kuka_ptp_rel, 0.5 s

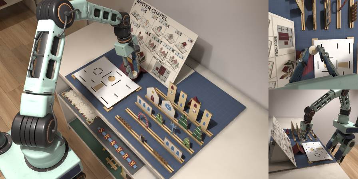R joints -41 50 -26 84 7 52 95, 570 163 921, 5 -24 -97, -98 -22 0, 35. Torso joints 399. Base. Camera -45 -543 1914, 42 48 -77, 75 -66 0

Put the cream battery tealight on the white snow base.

PTP_REL {A1 -9.87, A2 1.27, A3 0.35, A4 3.16, A5 1.43, A6 -1.56, A7 10.92}
GRIP(26.7)
